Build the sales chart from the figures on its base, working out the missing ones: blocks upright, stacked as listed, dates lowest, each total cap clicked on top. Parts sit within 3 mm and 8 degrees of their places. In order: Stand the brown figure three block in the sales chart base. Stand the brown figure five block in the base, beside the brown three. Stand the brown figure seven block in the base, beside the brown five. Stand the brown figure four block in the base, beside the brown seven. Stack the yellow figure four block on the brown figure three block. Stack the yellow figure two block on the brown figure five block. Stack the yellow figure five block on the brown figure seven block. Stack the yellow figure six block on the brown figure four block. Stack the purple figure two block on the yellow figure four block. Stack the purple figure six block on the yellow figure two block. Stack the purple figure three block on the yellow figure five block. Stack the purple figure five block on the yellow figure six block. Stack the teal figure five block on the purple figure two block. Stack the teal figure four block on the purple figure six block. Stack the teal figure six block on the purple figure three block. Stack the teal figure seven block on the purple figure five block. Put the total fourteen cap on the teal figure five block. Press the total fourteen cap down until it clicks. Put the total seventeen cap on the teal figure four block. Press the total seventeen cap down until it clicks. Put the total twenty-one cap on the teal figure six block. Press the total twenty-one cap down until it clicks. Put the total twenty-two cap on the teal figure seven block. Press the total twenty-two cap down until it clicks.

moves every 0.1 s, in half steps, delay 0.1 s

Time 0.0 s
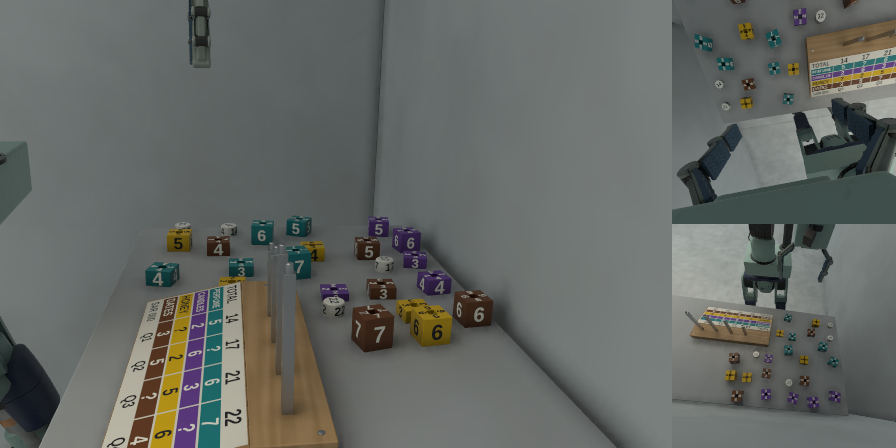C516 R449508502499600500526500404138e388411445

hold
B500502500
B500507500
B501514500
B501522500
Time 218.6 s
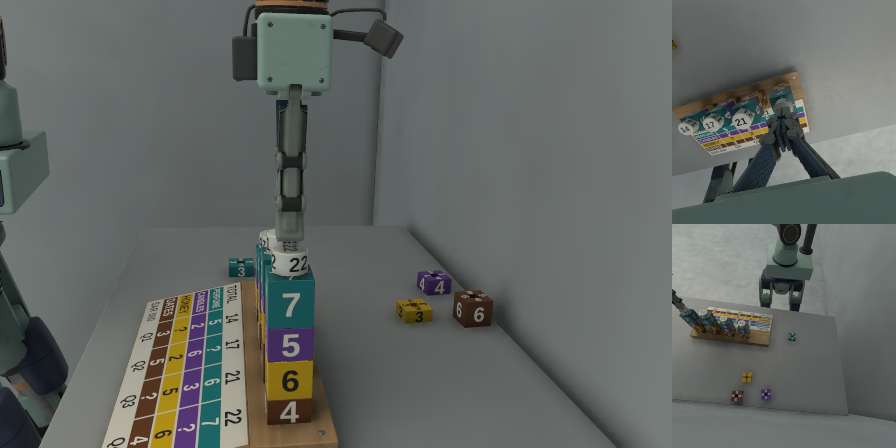C516 R496540388501600501516501401000e412448408

R500516500
R500520500
R500524500
R500530500
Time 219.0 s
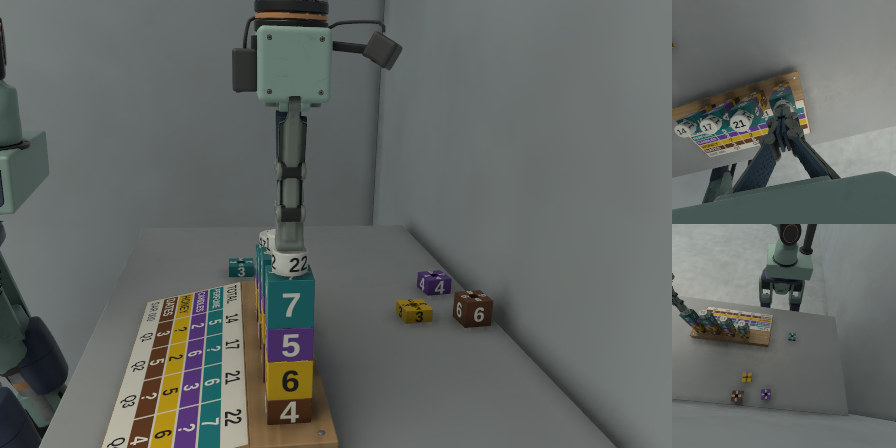C516 R496541389501600501516500401000e412449407

R500534500502500502500
R500536500
hold
hold
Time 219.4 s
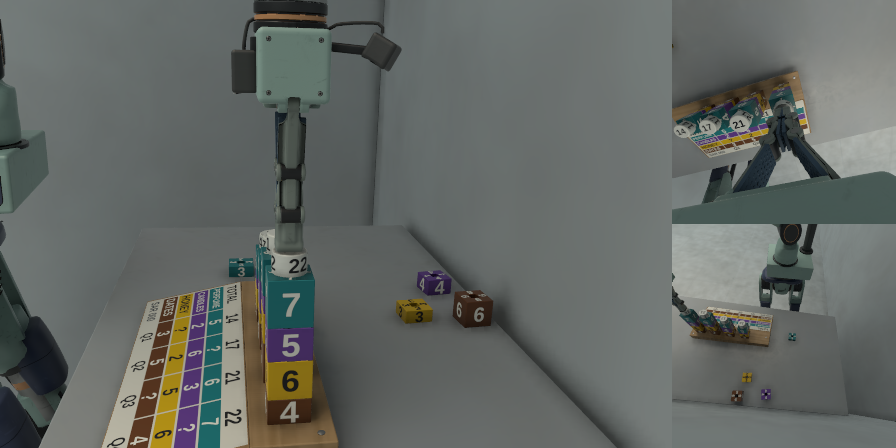C516 R495542389501600500516500401000e413449407

R500532500
R500526500
R500504500e495504494
R500480500502500500540e492496499
R492452499500500500540e486480505
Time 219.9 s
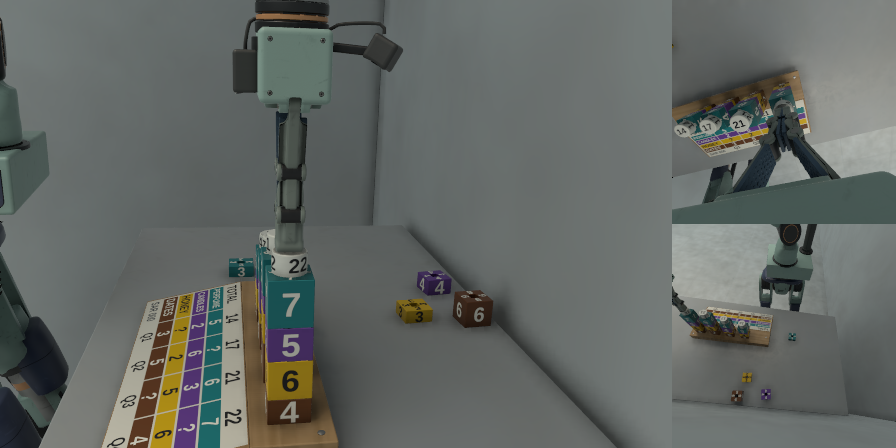C516 R496541388500600501516501401000e412449407

R478432498500500500540e477468512
R453440494500500500540e457460510
R431456488500500500540
R418466485500500500540
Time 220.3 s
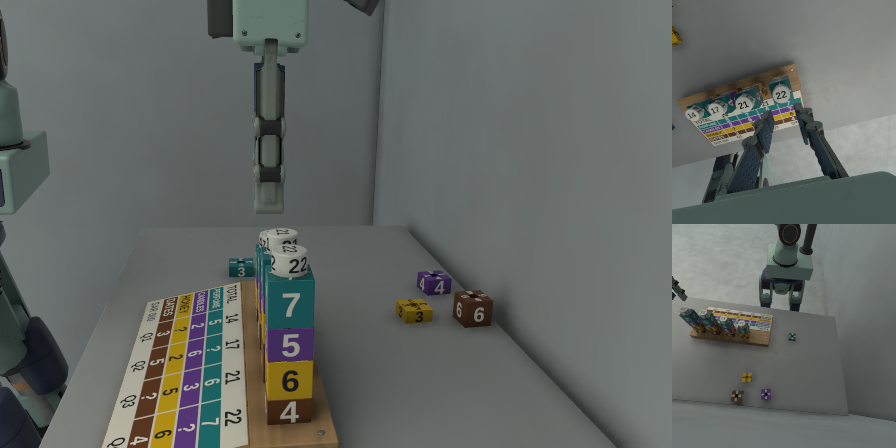C516 R489529387500600501516501401043e406443409

R423474489502500500540
R437484490502500502540
R455490492500500502540
R476494496500500502540
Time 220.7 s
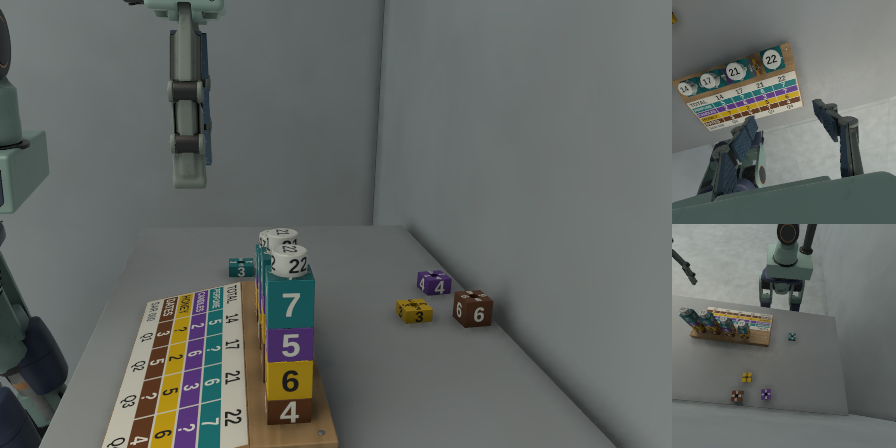C516 R472524385501600501516501401107e391434413

R490498499500500502531
R496500498
hold
hold
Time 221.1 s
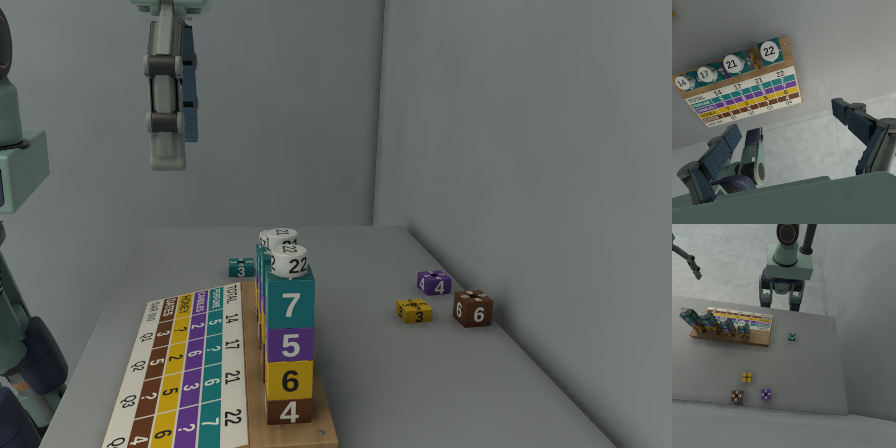C516 R471523384500600501516501401138e390433413

hold
hold
hold
hold
